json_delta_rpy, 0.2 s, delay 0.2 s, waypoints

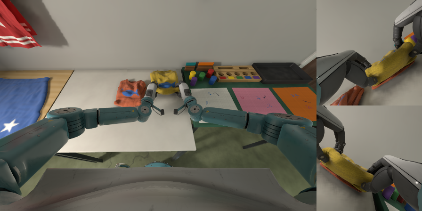R 588 -119 839, 68 23 -70, 71 3 70, 22, tips 16 25 125, 21 62 126, 4 62 125. L 585 12 839, 68 -21 -70, -71 2 -70, 20, tips 15 -26 124, 21 -62 126, 4 -60 126. Base. Head 0 57. Camera 139 0 1346, 54 0 -84, 0 -100 0

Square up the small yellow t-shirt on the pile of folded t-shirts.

{"right": {"position": {"x": -1.7, "y": 0.2, "z": 3.8}, "rotation": {"roll": 0.0, "pitch": 0.0, "yaw": 0.1}, "grip": 0.04, "thumb": {"thumb_x": -1.0, "thumb_y": 9.2, "thumb_z": -0.9}, "index": {"index_x": 0.0, "index_y": -10.3, "index_z": -0.8}, "middle": {"middle_x": 0.0, "middle_y": -8.7, "middle_z": -0.8}}, "left": {"position": {"x": -1.1, "y": -0.1, "z": 3.7}, "rotation": {"roll": 0.1, "pitch": 0.5, "yaw": 0.0}, "grip": 0.00, "thumb": {"thumb_x": 0.1, "thumb_y": -7.7, "thumb_z": 0.1}, "index": {"index_x": 0.0, "index_y": 9.4, "index_z": 0.1}, "middle": {"middle_x": 0.0, "middle_y": 9.5, "middle_z": 0.1}}, "base": {"forward": 0.0, "left": 0.3, "turn_left": 0.0}, "head": {"pan": -0.2, "tilt": 0.0}}
